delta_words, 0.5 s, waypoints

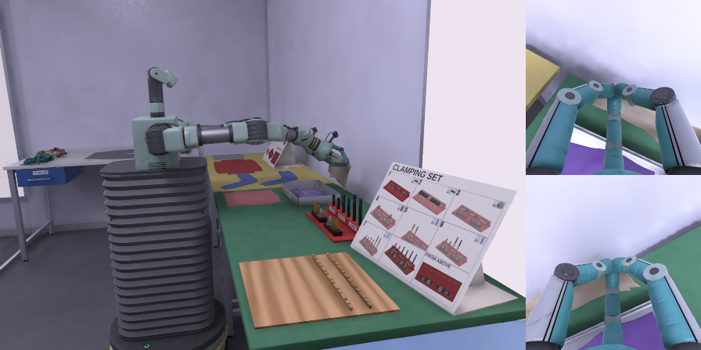R 360 305 1702, 85 52 3, -41 70 -58, 0, tips 0 -8 144, 7 1 144, -8 3 145. L 320 309 1920, 81 52 27, 59 -70 -39, 2, tips 0 10 144, 7 -3 143, -8 -4 144. Base. Camera 486, -1 20 98, 100 3 0

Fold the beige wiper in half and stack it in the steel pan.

R left 2 down 30 tipright 1t500508496i486494492m516492490 L left 1 down 29 tipaway 0 close 2t500492496i489505493m512506493
